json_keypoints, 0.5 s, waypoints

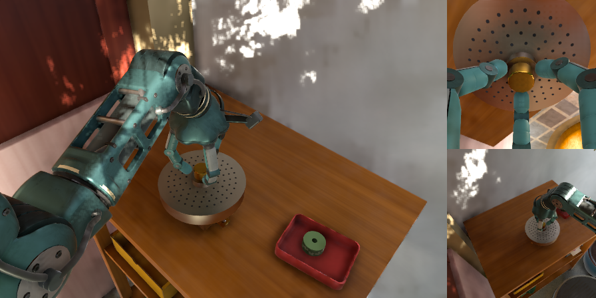R 474 103 117, 0 0 -100, -100 -9 0, 36, tips 0 -26 152, 22 13 152, -23 13 152. Camera 152 -213 583, 57 46 -68, 64 -77 0
{"arm": {"points": [474.1, 103.4, 236.5, 502.1, 105.8, 116.6, 446.6, 101.0, 116.5], "thumb": [0.0, -26.3, 152.3], "index": [22.4, 12.9, 152.2], "middle": [-22.7, 13.1, 152.4]}}

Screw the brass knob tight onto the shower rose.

{"arm": {"points": [473.3, 102.4, 235.6, 497.8, 104.2, 115.6, 449.2, 100.7, 115.6], "thumb": [0.0, -21.5, 152.3], "index": [18.4, 11.0, 152.2], "middle": [-18.7, 11.1, 152.4]}}
